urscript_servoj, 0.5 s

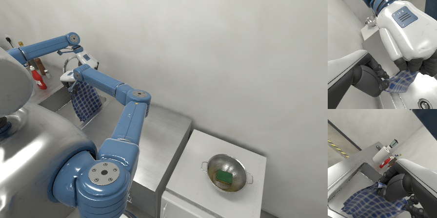R joints 71 -17 -88 65 72 -39 -11, 585 525 312, 12 22 -97, -3 98 22, 0, tips 22 52 177, 34 71 178, 10 73 179, -14 61 79, -31 60 72. L joints 72 61 -73 77 106 -83 -77, 725 506 332, -1 20 -98, 0 98 20, 0, tips 24 -47 175, 34 -65 176, 5 -62 175, -14 -61 80, -31 -60 72. Torso joints 642. Camera -10 -437 1149, 63 29 -72, 45 -89 3
servoj([1.2393, -0.3042, -1.5412, 1.1384, 1.2551, -0.6759, -0.2003]) # right
rq_move(255) # right
set_thumb([0.022, 0.052, 0.177]) # right
set_index([0.034, 0.071, 0.178]) # right
set_middle([0.010, 0.073, 0.179]) # right
set_ring([-0.014, 0.061, 0.079]) # right
set_little([-0.031, 0.060, 0.072]) # right
servoj([1.2511, 1.0704, -1.2779, 1.3441, 1.8547, -1.4468, -1.3470]) # left
rq_move(255) # left
set_thumb([0.024, -0.047, 0.175]) # left
set_index([0.034, -0.065, 0.176]) # left
set_middle([0.005, -0.062, 0.175]) # left
set_ring([-0.014, -0.061, 0.080]) # left
set_little([-0.031, -0.060, 0.072]) # left
set_torso([0.642])

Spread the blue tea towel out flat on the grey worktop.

servoj([1.2395, -0.3043, -1.5427, 1.1422, 1.2478, -0.6743, -0.1919]) # right
set_thumb([0.025, 0.089, 0.162]) # right
set_index([0.029, 0.053, 0.171]) # right
set_middle([0.007, 0.055, 0.169]) # right
set_little([-0.030, 0.059, 0.073]) # right
servoj([1.2518, 1.0699, -1.2763, 1.3427, 1.8541, -1.4462, -1.3502]) # left
set_thumb([0.025, -0.075, 0.165]) # left
set_index([0.028, -0.054, 0.171]) # left
set_middle([0.007, -0.054, 0.169]) # left
set_ring([-0.014, -0.062, 0.079]) # left
set_little([-0.030, -0.059, 0.073]) # left
